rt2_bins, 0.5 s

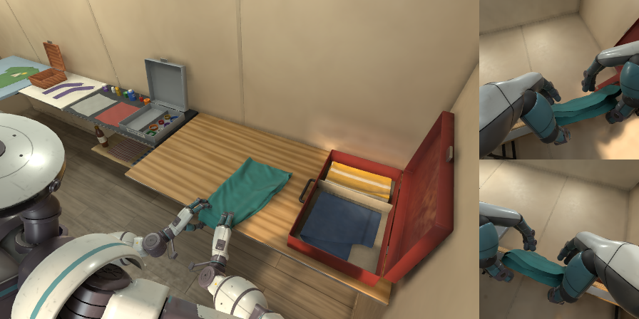R 582 -161 0, 79 34 -51, 54 0 84, 74, tips 21 11 153, 30 105 155, 6 106 155. L 584 -51 0, 80 -35 -49, -53 -1 -85, 73, tips 21 -12 153, 30 -104 154, 6 -106 154. Base. Camera 59 -595 1006, 62 40 -67, 51 -86 -4

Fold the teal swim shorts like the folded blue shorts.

0 126 128 129 128 128 128 132 128 132 128 128 122 128 128 122 128 126 128 129 128 128 128 142 128 117 127 128 137 128 128 132 128 128 128 128
